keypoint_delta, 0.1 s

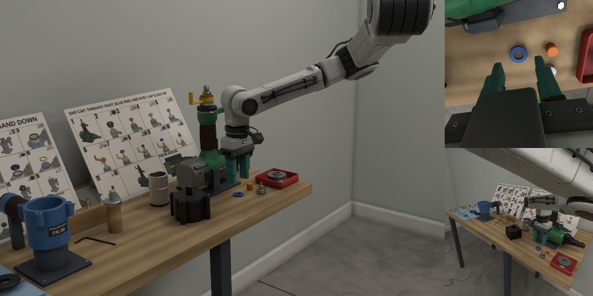R 31 497 1410, 0 100 0, 66 0 75, 46. Camera 555, -1 28 96, 100 3 0

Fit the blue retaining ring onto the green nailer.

R500505500
